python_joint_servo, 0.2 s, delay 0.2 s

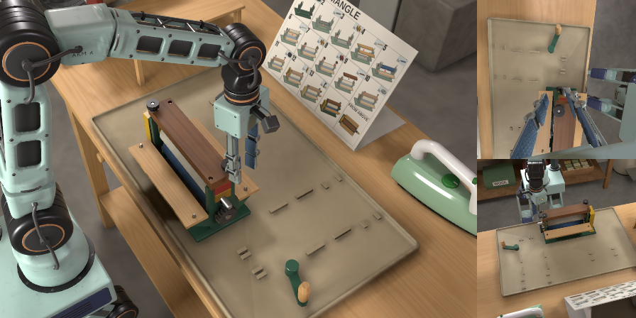R joints 9 6 0 109 -5 66 64, 422 -80 241, -2 -7 -100, -95 -32 4, 41. Torso joints 368. Base. Camera -9 -695 1112, 37 55 -75, 83 -56 0
arm.servo_j([0.151, 0.102, 0.000, 1.906, -0.079, 1.145, 1.121])
arm.gripper.move(0.041)
torso.move(0.368)
base.move(0.000, 0.000, 0.000)

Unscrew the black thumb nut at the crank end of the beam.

arm.servo_j([0.124, 0.060, 0.002, 1.915, -0.021, 1.171, 1.411])
